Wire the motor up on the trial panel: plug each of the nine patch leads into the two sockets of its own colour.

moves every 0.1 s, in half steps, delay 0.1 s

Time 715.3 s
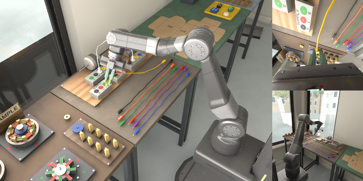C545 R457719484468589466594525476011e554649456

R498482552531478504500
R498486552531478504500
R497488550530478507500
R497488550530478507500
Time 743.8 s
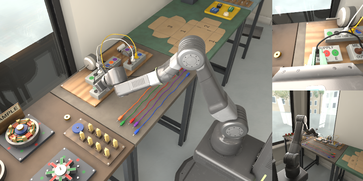C545 R438740495443571542559500581011e546652447

R503500501
R503504501
R503514501
R503520501
hold
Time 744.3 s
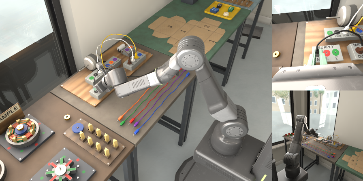C545 R439743495443570542559500581011e545653447

R503506501
hold
hold
R503512501
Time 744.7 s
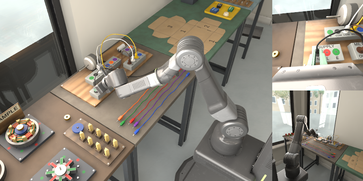C545 R439743495443570542559500581011e545653447

R503524501
R503530501
R503530501
R503528501
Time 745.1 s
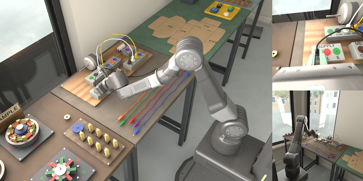C545 R439745495442569543559500581011e544653448

hold
R503516501
R501506502
R503502501
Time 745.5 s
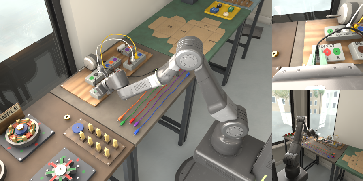C545 R439745495442570542559500581011e544653448

R503498501
hold
hold
hold
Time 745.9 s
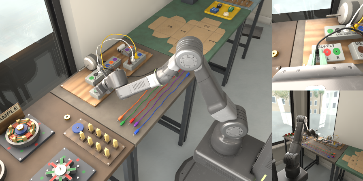C545 R439745495443570542559500581011e544653448

hold
hold
R504498502
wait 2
R504500502
R504504502500502500510
R504504502500502500508
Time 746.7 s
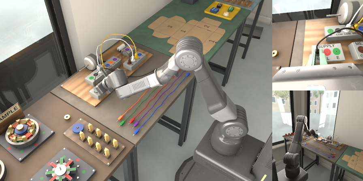C545 R439745495443570542559500581011e544653448

hold
hold
hold
hold
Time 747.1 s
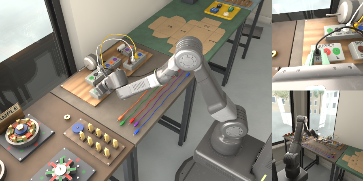C545 R439746495443571542560500580019e544654448

R503498498
hold
hold
hold
R512484492
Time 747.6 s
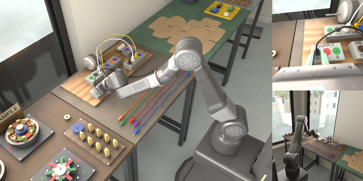C545 R439746495443571542560500580019e544653448

R525468484
R536450474499498498500
R541434471498496494500
R542418473500494488500
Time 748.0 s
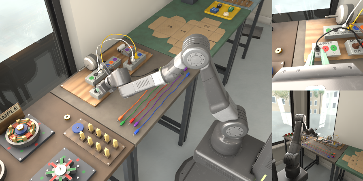C545 R445736490444572541559499581019e553648444

R543410475499492484500
R547412481498490478500
R553420494497486473500
R556444514499484469500
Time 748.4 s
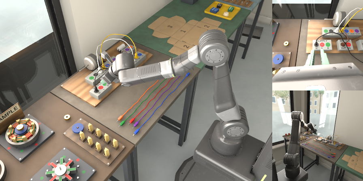C545 R455718486452580536551492586019e566642441

R558470534498482468500
R556494550497484466500
R556504557497484466500
R556508557497482466500
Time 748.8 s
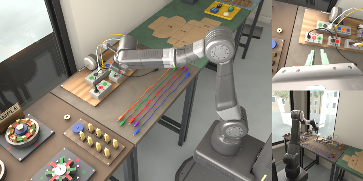C545 R467715495468590530537483591019e568641444

R556506557497482466500
R556506557497484466500
R556508557498484468500
R556508557500484467500
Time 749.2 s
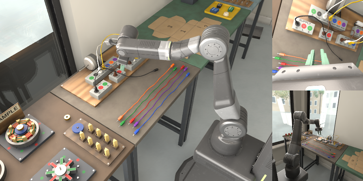C545 R478717508488596524519478596019e565643450

R557506556500484467500
R556506557498482468500
R556508557498482468500
R556508557498484468500
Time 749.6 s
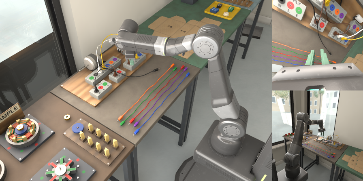C545 R490719520508597523501477597019e561646456

R556506554497484466500
R556506554497484466500
R554508553498482468500
R550516551500482467500
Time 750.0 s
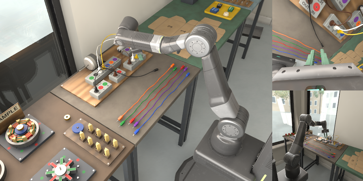C545 R502721532529593523483481597019e556649463

R547524546500482467500
R538540537498484468500
R530552528498484468500
R519568519498484468500
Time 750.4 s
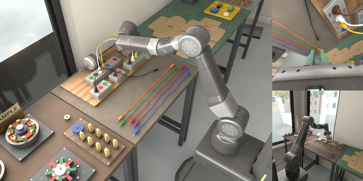C545 R510729540547584527467489594019e550655468

R511576510499484469500
R506576501500486474500
R502568499499488479500
R502550499499490484500
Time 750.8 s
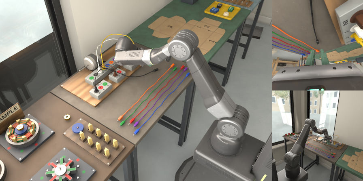C545 R511745542560574531456497590019e541662472

R502534499499494491500
R502514499500498496500
R502504499
hold
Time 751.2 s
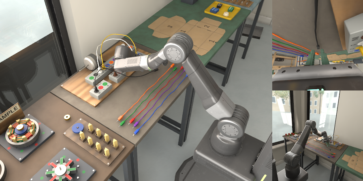C545 R511749542563571533454500589019e538665473

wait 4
R501498497
hold
hold
hold
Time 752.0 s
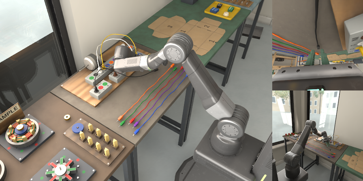C545 R511749541563571533454500589019e538665473

R516508511500496500500
R530518521500494500500
R537524524500496500500
R532526520500496500500
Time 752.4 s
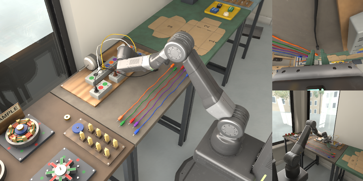C545 R516753545562571534451500587019e540664474

R526526514
R519522507
R509512503
hold
